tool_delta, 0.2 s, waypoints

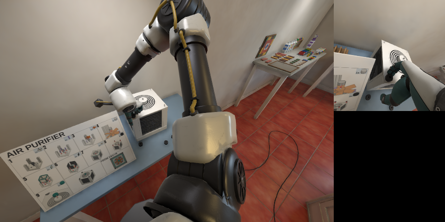R -163 480 459, 0 100 0, -4 0 100, 61, tips 15 9 124, 23 85 125, 6 86 125, -10 40 66, -21 39 60. Base. Head -64 42. Camera 703, 2 68 73, 100 -3 0

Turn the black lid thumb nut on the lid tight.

R499509500500500490486t500508500i500493500m500492500r500500500l501500499 B500500500 E501500
